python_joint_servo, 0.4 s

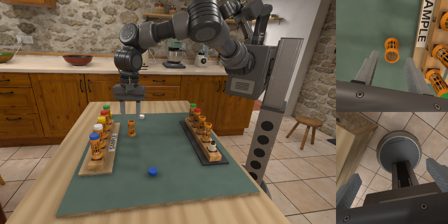R joints 149 3 -96 112 -57 52 -147, 317 15 1144, 0 0 -100, 0 -100 0, 110. L joints -4 115 -21 83 -68 28 30, 313 730 941, 0 0 -100, 82 57 0, 44. Torso joints 647. Base. Camera -152 1160 1222, 52 -76 -38, -82 -58 5
right.servo_j([2.597, 0.045, -1.681, 1.957, -0.991, 0.902, -2.573])
right.gripper.move(0.110)
left.servo_j([-0.065, 2.011, -0.367, 1.455, -1.188, 0.487, 0.520])
left.gripper.move(0.044)
torso.move(0.647)
base.move(0.000, 0.000, 0.000)

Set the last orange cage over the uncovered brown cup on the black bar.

right.servo_j([2.597, 0.043, -1.681, 1.956, -0.991, 0.902, -2.574])
left.servo_j([-0.069, 1.995, -0.369, 1.457, -1.177, 0.470, 0.524])
